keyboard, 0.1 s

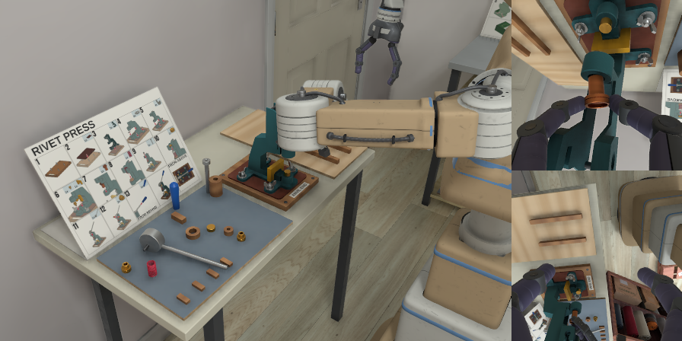R 328 566 1314, -13 98 -12, 69 0 -72, 89, tips 0 -53 146, 0 53 146. L 85 677 1156, -34 67 66, -78 18 -60, 21, tips 0 20 145, 0 -18 146. Base. Camera 853, 0 56 83, 100 0 0

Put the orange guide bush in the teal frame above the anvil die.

L> d1 w1 k1 j1 x14
